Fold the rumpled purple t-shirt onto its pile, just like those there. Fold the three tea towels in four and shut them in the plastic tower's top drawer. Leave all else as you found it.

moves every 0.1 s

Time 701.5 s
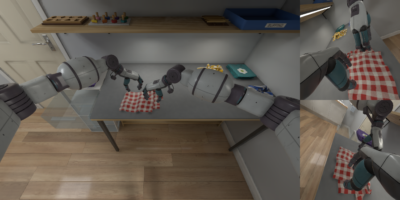C549 R507645389498600501407498537054t521520653i530595655m506595655e623583313 L470644414502600501407502463054t522479653i530405654m506405654e381573316 E500549

R514498498501514501500 L470498491500485499500e470493478
R513499497500514500500 L472499490500485499500
R508501499500515500500 L481501489501485499500
R502505500500515500500 L491505487500485500500
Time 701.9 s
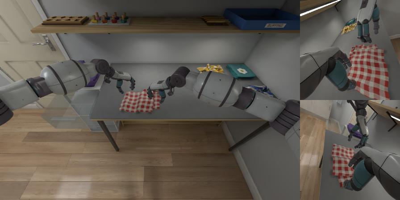C549 R512645389497600502418497557054t521520653i530595655m506595655e629584309 L459643410503600502418503443054t522479653i530405654m506405654e369570307 E500549

R500507501500515500500 L496508487500485500500
R500506503501516500500e499507497 L496506488501485500500
R499507502501515500500 L495507486500485500500
R498507501501515500500 L496506486500484500500
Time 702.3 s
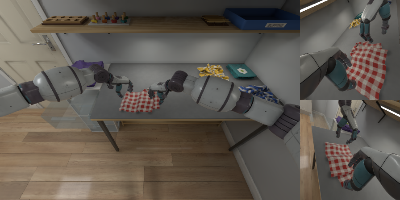C549 R512647389497600502433496574054t521520653i530595655m506595655e628587307 L457646404503600502433504426054t522479653i530405654m506405654e364570301 E500549

R499506501501515500500 L496506487500484500500
R499506501501515500500 L497506487501485500500
R499506502501515499500 L496506487501485500500e493505489
R499507501500516499500 L495507486500484501500
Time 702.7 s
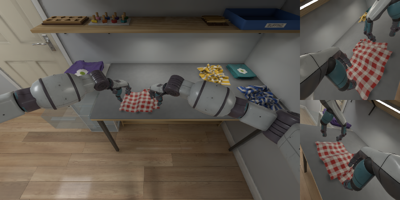C549 R512650390498600504451496587054t521520653i530595655m506595655e625593306 L456649399503600503452504413054t522479653i530405654m506405654e360572296 E500549

R499506501500516500500 L496506487500484500500
R499507501501515500500 L497508486500485500500
R500507502501515499500 L496507487501485501500
R499506502501515499500e487511502 L496506487501485501500
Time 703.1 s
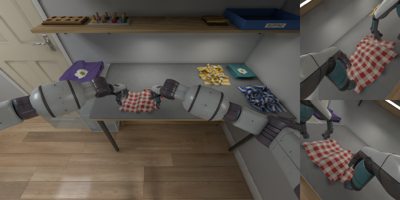C549 R512653391498600504473495596054t521520653i530595655m506595655e621599305 L454652393502600504473505404054t522479653i530405654m506405654e359577292 E500549

R499506501500515499500e487510503 L496506487500485500500
R499506501500514499500e487510502 L496506488500486500500
R499504501500509499500 L498504492500491501500
hold
